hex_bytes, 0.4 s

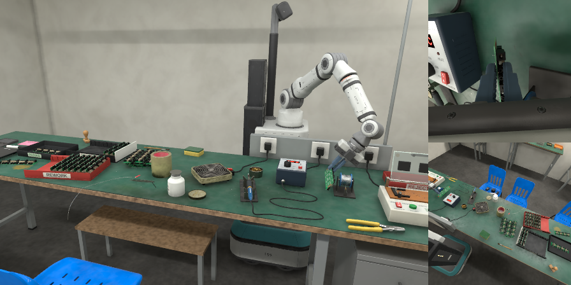R 509 494 1221, -56 82 17, 78 58 -25, 8. Base. Camera 569, 0 30 95, 100 0 0

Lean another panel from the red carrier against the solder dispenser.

8039498D097E80A7FFFF5800800800
